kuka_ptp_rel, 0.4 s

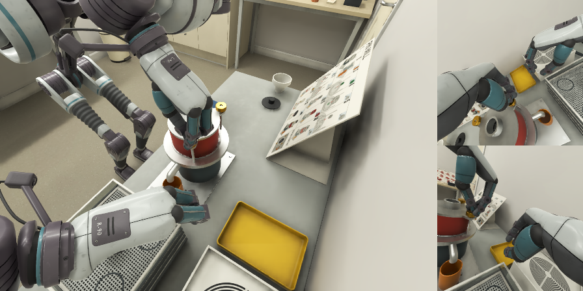R joints -39 115 70 83 153 -41 -51, 857 -357 180, 15 46 -87, 69 58 43, 15, tips 21 40 153, 30 76 154, 6 75 154. L joints 130 5 -79 87 57 -94 77, 783 -231 227, 0 -2 -100, -100 1 0, 0, tips 24 -65 146, 35 -68 155, 8 -55 147. Torso joints 286. Base. Camera 978 -442 540, -31 55 -77, 86 50 1

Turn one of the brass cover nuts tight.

R: GRIP(14.8)
L: PTP_REL {A1 -0.63, A2 1.21, A3 0.74, A4 0.74, A5 0.73, A6 3.21, A7 -5.64}
L: GRIP(0.3)
L: SET_thumb({thumb_x -0.4, thumb_y 2.0, thumb_z 1.5})
L: SET_index({index_x -1.1, index_y 1.2, index_z -0.6})
L: SET_middle({middle_x 0.3, middle_y -1.3, middle_z 0.8})
